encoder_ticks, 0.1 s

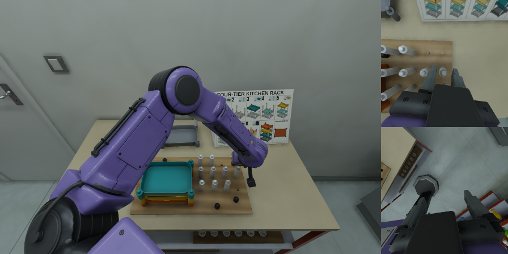R joints 165 -15 -52 100 52 -99 -23, 372 -454 475, 0 0 -100, 0 -100 0, 94. L joints 119 5 29 93 -72 -48 120, 579 138 114, 37 20 -91, 47 -88 0, 38. Torso joints 833. Base. Head 38 44. Camera 115 50 734, 57 44 -69, 61 -79 0
3923,1873,1458,3190,2640,919,1790,94,3401,2109,2382,3106,1223,1499,3415,38,833,0,0,2048,2476,2544

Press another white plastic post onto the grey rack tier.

3923,1874,1458,3189,2640,918,1790,94,3345,2093,2370,3073,1177,1521,3445,38,833,0,0,2048,2474,2544
